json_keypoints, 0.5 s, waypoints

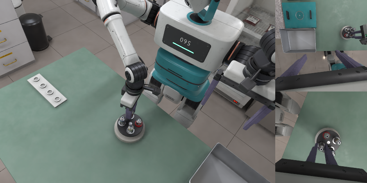R 424 -47 79, 0 0 -100, 98 20 0, 28. L 373 260 333, 0 0 -100, 0 -100 0, 128. Base. Camera 830 198 824, -55 -31 -78, -59 80 10
{"right": {"points": [423.5, -46.3, 198.9, 400.1, -51.7, 78.9, 447.4, -42.0, 78.9]}, "left": {"points": [372.6, 259.9, 452.8, 372.6, 185.8, 332.9, 372.5, 333.8, 332.8]}, "base": [0.0, 0.0, 0.000]}

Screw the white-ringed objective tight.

{"right": {"points": [422.8, -46.8, 209.9, 395.6, -52.8, 89.8, 450.9, -41.6, 90.0]}, "left": {"points": [372.3, 259.6, 453.0, 372.4, 185.6, 333.0, 372.3, 333.6, 333.0]}, "base": [-0.2, 0.0, 0.000]}
